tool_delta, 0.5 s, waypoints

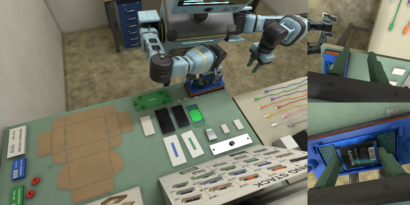R 303 813 647, 0 100 0, -95 0 -30, 72. L 516 695 644, 0 100 0, 28 0 -96, 36. Base. Camera 867, 0 85 52, 100 0 0

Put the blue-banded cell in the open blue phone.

R500500500500500500515 L500500500 B500500500
